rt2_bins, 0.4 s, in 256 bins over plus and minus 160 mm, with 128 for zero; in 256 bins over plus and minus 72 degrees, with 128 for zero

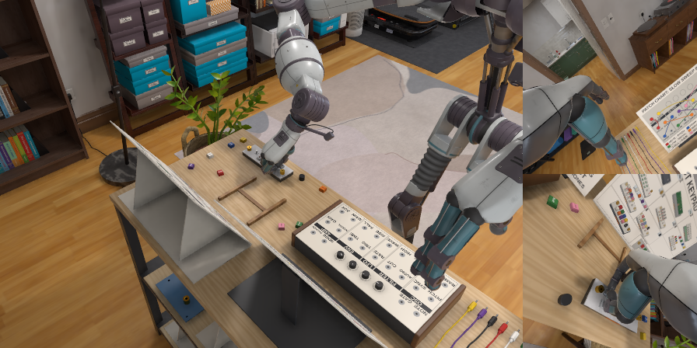R 609 -228 30, -9 -35 -93, 99 9 -13, 0, tips 24 47 133, 29 65 135, 9 56 80. L 770 488 483, 0 0 -100, -100 0 0, 119, tips 22 14 152, 30 -130 154, 6 -130 154. Base. Camera 1186 669 936, -38 -65 -66, -86 52 -1

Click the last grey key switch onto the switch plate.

0 129 128 132 128 128 128 254 128 128 128 128 128 128 128 128 127 128 128 128 128 128 128 0 128 128 128 128 128 128 128 128 128 128 128 128
